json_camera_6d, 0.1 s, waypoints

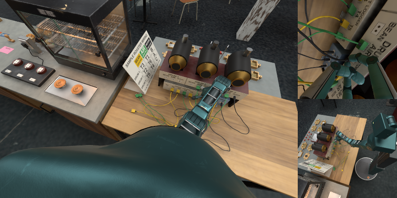R 381 -44 831, 22 -16 96, 26 -94 -21, 20, tips 0 29 105, 11 7 148, -11 7 148. Base. Head 19 60. Camera 852, 0 -50 -87
{"arm": {"position": [0.381, -0.044, 0.831], "rotation": [-0.939, -0.298, 0.171, 0.260, -0.942, -0.213], "gripper": 0.020, "thumb": [0.000, 0.029, 0.105], "index": [0.011, 0.007, 0.148], "middle": [-0.011, 0.007, 0.148]}, "base": [0.000, 0.000, 0.000], "head": [0.334, 1.052]}

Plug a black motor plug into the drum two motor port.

{"arm": {"position": [0.382, -0.048, 0.833], "rotation": [-0.939, -0.297, 0.171, 0.258, -0.942, -0.216], "gripper": 0.006, "thumb": [0.000, 0.029, 0.105], "index": [-0.003, -0.001, 0.138], "middle": [0.003, -0.002, 0.138]}, "base": [0.000, 0.000, 0.000], "head": [0.334, 1.052]}
